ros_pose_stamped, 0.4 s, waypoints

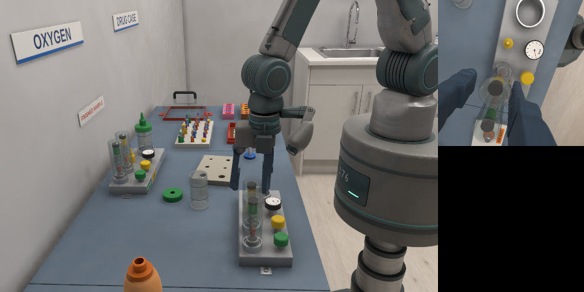R 466 107 149, 0 0 -100, -94 33 0, 52. Base. Camera 722 763 549, -22 -89 -40, -97 24 -2
pose: {position: {x: 0.4657, y: 0.1072, z: 0.1494}, orientation: {x: 0.577, y: -0.817, z: 0.001, w: 0.001}}
gripper: {position: 0.0517}
base: {forward: 0.0000, left: 0.0000, turn_left: 0.000}

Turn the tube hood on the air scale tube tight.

pose: {position: {x: 0.4659, y: 0.1060, z: 0.1495}, orientation: {x: 0.602, y: -0.798, z: 0.002, w: 0.005}}
gripper: {position: 0.0387}
base: {forward: 0.0000, left: 0.0001, turn_left: 0.000}
